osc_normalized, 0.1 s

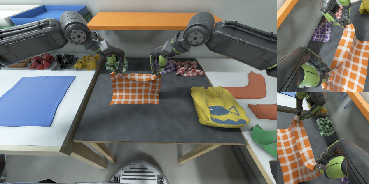R 492 -73 168, 1 1 -100, 74 67 2, 0, tips 18 38 125, 23 52 126, 8 49 126, -10 43 56, -22 42 51. L 493 99 168, 1 0 -100, -75 67 -1, 0, tips 15 -35 126, 24 -50 125, 7 -50 127, -10 -43 56, -22 -42 51. Base. Camera 101 1 470, 66 1 -75, 2 -100 0

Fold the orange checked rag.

[0.066, 0.002, -0.054, 0.000, 0.000, 0.000, 1.00, 0.000, 0.000, 0.000, 0.000, 0.000, 0.000, 0.000, 0.000, 0.000, 0.000, 0.000, 0.000, 0.000, 0.000, 0.000, 0.063, 0.002, -0.052, 0.000, 0.000, 0.000, 1.00, 0.000, 0.000, 0.000, 0.000, 0.000, 0.000, 0.000, 0.000, 0.000, 0.000, 0.000, 0.000, 0.000, 0.000, 0.000, 0.000, 0.000, 0.000]
